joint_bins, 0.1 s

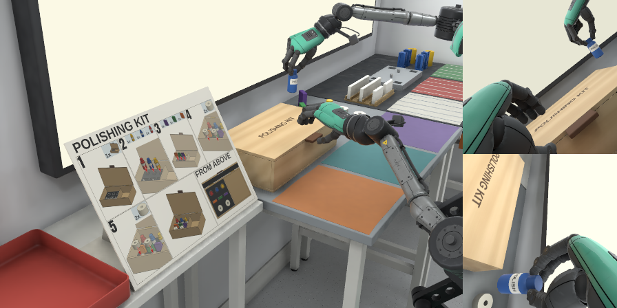R joints 53 88 -40 100 93 -49 -41, 544 -446 1000, 33 -28 -90, 72 69 5, 15, tips 14 31 124, 24 61 125, 6 60 125, -10 43 56, -22 42 51. L joints 34 27 -58 123 -4 -39 41, 458 -110 938, 51 -47 -72, -53 50 -69, 42, tips 15 -20 124, 21 -76 125, 4 -78 125, -12 -78 122, -28 -79 110. Torso joints 235. Base. Camera 442 1135 1439, 17 -89 -42, -98 -19 0

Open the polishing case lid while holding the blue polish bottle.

126 138 125 133 129 135 135 0 128 128 128 128 128 128 128 128 128 128 128 128 128 128 128 121 122 127 122 117 137 130 117 128 128 128 128 128 128 128 128 128 128 128 128 128 128 128 128 128 128 128
